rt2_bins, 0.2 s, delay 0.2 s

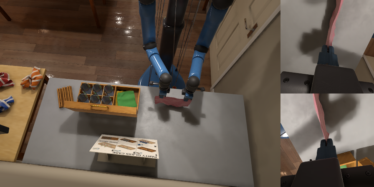R 493 -58 974, 13 -1 -99, 99 -4 13, 2. L 501 120 975, 14 0 -99, -99 4 -14, 2. Base. Camera 1024 -166 2255, -39 -4 -92, -9 100 0

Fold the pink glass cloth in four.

0 136 130 128 128 128 128 255 137 129 128 128 128 128 255 128 128 128
